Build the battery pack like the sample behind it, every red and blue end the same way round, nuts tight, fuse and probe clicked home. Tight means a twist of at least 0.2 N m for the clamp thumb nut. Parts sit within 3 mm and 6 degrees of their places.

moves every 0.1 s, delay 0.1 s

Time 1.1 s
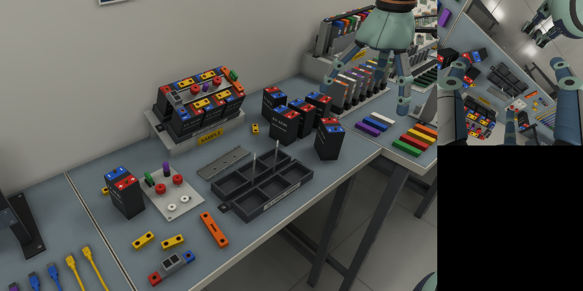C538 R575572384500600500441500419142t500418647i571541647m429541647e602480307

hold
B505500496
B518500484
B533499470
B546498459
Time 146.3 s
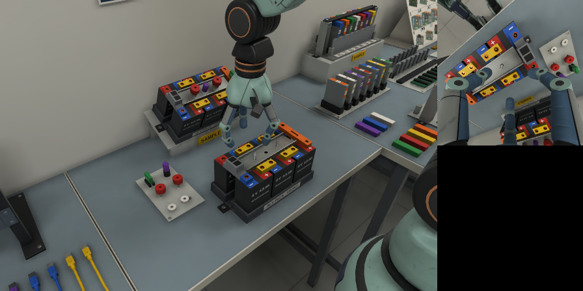C538 R518602389500600500409500542083t500450650i542525650m457524650e566484342

Rt500477496i523513496
Rt500486497
hold
hold
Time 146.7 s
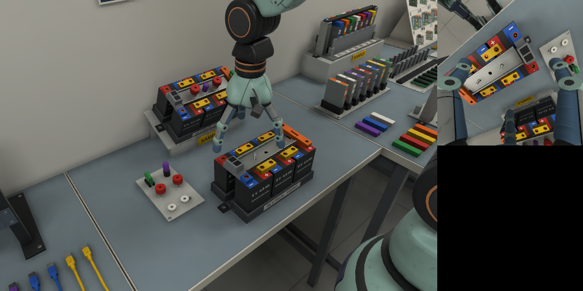C538 R518602389500600500409500542142t500419647i570540647m430540647e566484342

hold
R499497499t500506500i495497500m505497500
R498494499500501500500t500513500i490494500m510494500
R497493499i490494500m510494500
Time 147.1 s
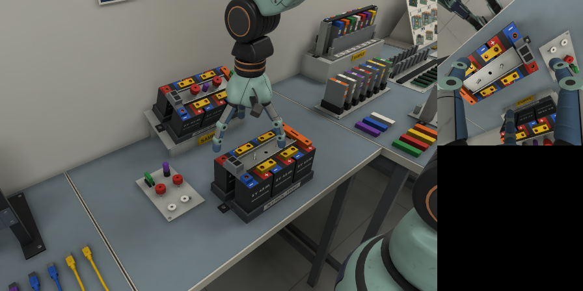C538 R518601389500600500409500542140t500422647i567539647m433539647e566484342

R497493499500501500500t500509499i491495499m509495499
R497493499t500506499i491495499m509495499
R497494499500501500500t500505500i490494500m510495500
R495497498500502500500t500506500i490494500m511494500
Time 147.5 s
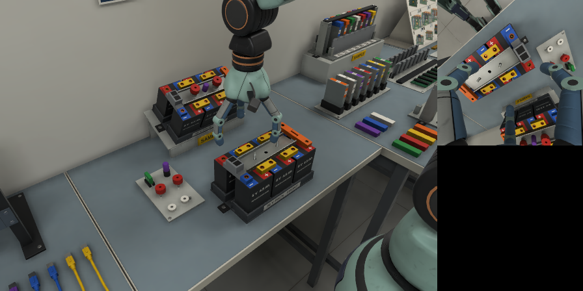C538 R516598388500600500410500543112t500434646i554532646m445531646e567483341

R492499497500503500500t500507500i489494500m511494500
R490501496500503500500t500508500i490494500m510494500
R489503496500503500500t500508500i490494498m510494497
R489503496500504500500t500508500i490494493m510494493
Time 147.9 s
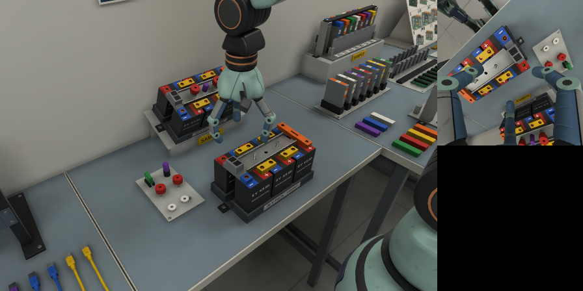C538 R513598387501600500412500547088t500443647i542525646m458524646e566484341

R489503496500504500500t500509500i490494490m510494490
R489503495500504501500t500509500i489493488m511493489
R488504495500504501500t500512494i490494492m510494492
R487504495500504500500t500512491i490494496m510494496
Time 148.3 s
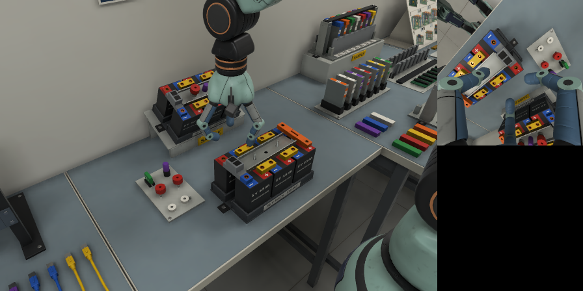C538 R508600385500600500415500552059t500454646i528516635m472516635e563485342

R486505495500505500500t500512488i491495499m508495499
R485506495500505500500t500512491i489494500m511494500
R485506495500505500500t500509495i489494500m511494500
R486506495500505501500t500507498i495497500m505498500
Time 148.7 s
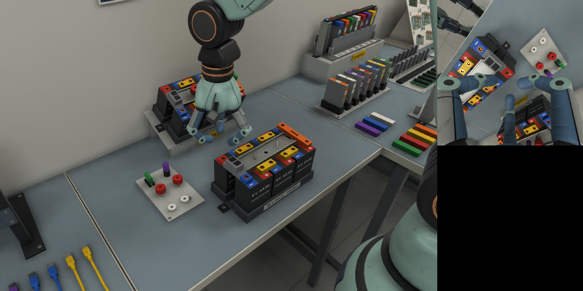C538 R502602383501600500419500558030t500470634i517510633m483510633e559486344

R486506494500505501500t500505499i495497499m505497499
R486506494500505500500t500505500
R487508495500504500500t500510500
R487509495500504500500t500503499i498499499
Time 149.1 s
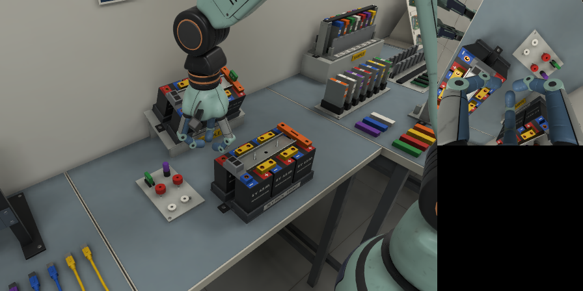C538 R495605381501600501423500564016t500477633i511506632m489506632e554488345

R487509495500505500500t500504498i494497497m506497497
R487508495500505501500t500505500i500500501m500500501
R487509495500504501500t500505501i501501501
R489511496500504500500t500504501
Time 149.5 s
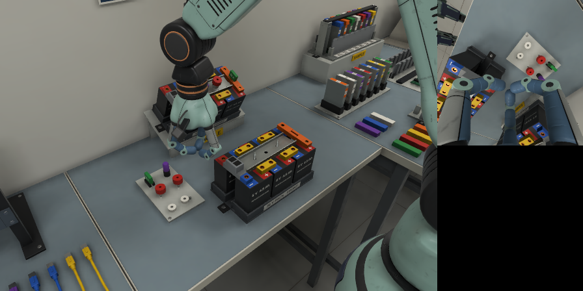C538 R490608379500600501428500569008t500484632i508505632m491505632e549491346

R491513496499503500500t500501499i499499499m502499499
R492514497500503501500t500502500i501500500m499500500
R492514497500503501500
R492514497500502500500
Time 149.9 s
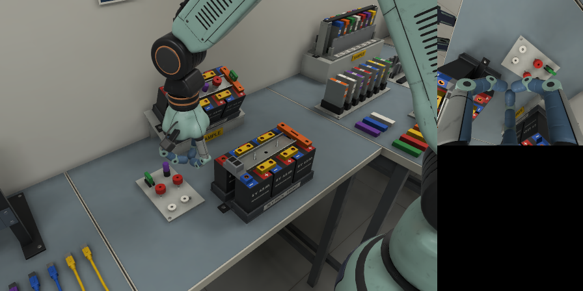C538 R486614378500600500431500572007t500487632i510505632m491505632e545493348

R493514497500502500500
R494515498500502500500
R495515498500502500500
R496515499
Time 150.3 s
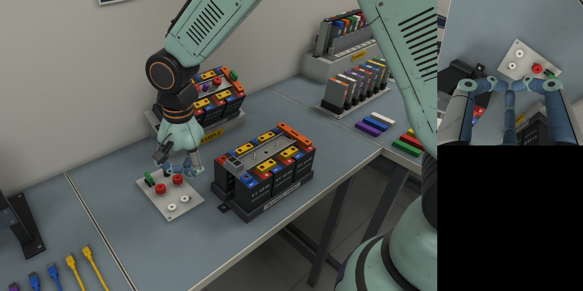C538 R483620377501600500433500575008t500488632i510506632m489506633e540497349

R498514500
R499514500
R499515499500501501500
R498514499
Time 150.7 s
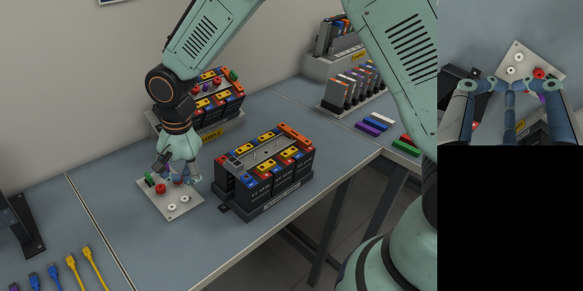C538 R482627377501600500434500575008t500488632i510506632m489506633e536500351

R499512500
R499510500
R500508500
R500506500
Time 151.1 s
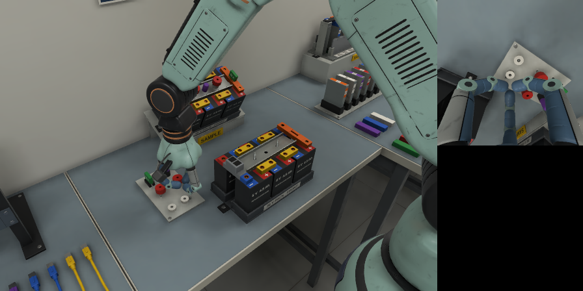C538 R481632377500600500435500576008t500488632i510506632m489506633e533503352

R500506500
R500507500
R500506500
R500503500
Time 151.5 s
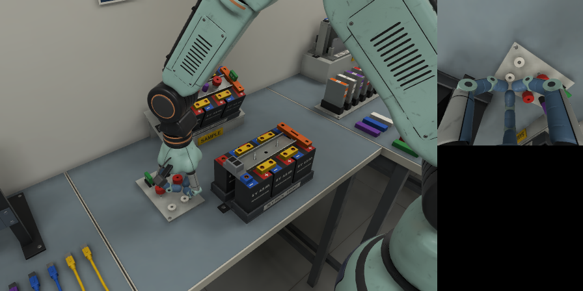C538 R481634377500600500435500576008t500488632i510506632m489506633e532504353

hold
hold
R500508500500502500500
R500515500
